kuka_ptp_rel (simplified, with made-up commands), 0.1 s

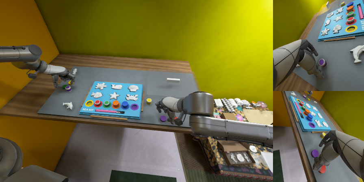R joints 56 48 -78 131 33 -61 53, 489 -18 40, 2 2 -100, 64 76 2, 28, tips 15 20 122, 17 81 123, 7 47 80, -11 44 71. L joints 60 95 -84 91 135 -37 -56, 542 575 57, 0 0 -100, -76 65 0, 26, tips 15 -21 122, 17 -80 124, 7 -47 80, -11 -43 71. Torso joints 670. Base. Head 15 46. Camera 114 23 574, 68 18 -71, 26 -96 0

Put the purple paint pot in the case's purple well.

R: PTP_REL {A1 -0.08, A2 -0.03, A3 -0.81, A4 -0.45, A5 -0.76, A6 0.68, A7 0.31}
R: GRIP(23.1)
R: SET_thumb({thumb_x 1.0, thumb_y 4.0, thumb_z 0.0})
R: SET_index({index_x 1.0, index_y -3.0, index_z 0.0})
L: PTP_REL {A1 -0.56, A2 -0.42, A3 -0.05, A4 -0.34, A5 0.32, A6 0.46, A7 -0.61}
L: GRIP(20.8)
L: SET_thumb({thumb_x 1.0, thumb_y -3.0, thumb_z 0.0})
L: SET_index({index_x 1.0, index_y 3.0, index_z 0.0})
